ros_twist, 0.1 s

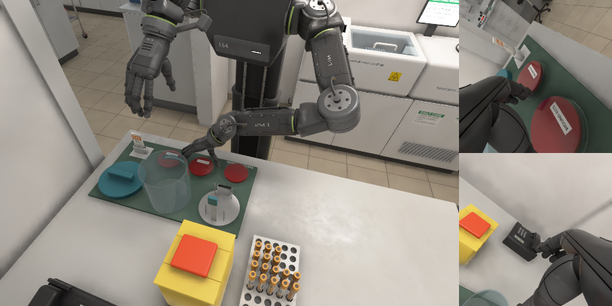R 558 -9 402, 0 0 -100, 100 0 0, 81, tips 13 -10 103, 18 89 104, 3 90 105, -11 90 102, -24 88 86. L 400 -21 47, 20 2 -98, -13 99 0, 81, tips 13 19 98, 17 -95 102, 4 -98 101, -11 -99 97, -23 -95 80. Base. Camera 912 297 711, -64 -27 -72, -40 91 2

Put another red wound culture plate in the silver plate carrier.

right_twist: {linear: {x: 0.000, y: 0.000, z: 0.000}, angular: {x: 0.00, y: 0.00, z: 0.00}}
right_gripper: {position: 0.081}
right_thumb: {thumb_x: 0.000, thumb_y: 0.000, thumb_z: 0.000}
right_index: {index_x: 0.000, index_y: 0.000, index_z: 0.000}
right_middle: {middle_x: 0.000, middle_y: 0.000, middle_z: 0.000}
right_ring: {ring_x: 0.000, ring_y: 0.000, ring_z: 0.000}
right_little: {little_x: 0.000, little_y: 0.000, little_z: 0.000}
left_twist: {linear: {x: 0.004, y: 0.000, z: -0.057}, angular: {x: 0.00, y: 0.00, z: 0.00}}
left_gripper: {position: 0.081}
left_thumb: {thumb_x: 0.000, thumb_y: 0.000, thumb_z: 0.000}
left_index: {index_x: 0.000, index_y: 0.000, index_z: 0.000}
left_middle: {middle_x: 0.000, middle_y: 0.000, middle_z: 0.000}
left_ring: {ring_x: 0.000, ring_y: 0.000, ring_z: 0.000}
left_little: {little_x: 0.000, little_y: 0.000, little_z: 0.000}
cmd_vel: {linear: {x: 0.000, y: 0.000}, angular: {z: 0.00}}
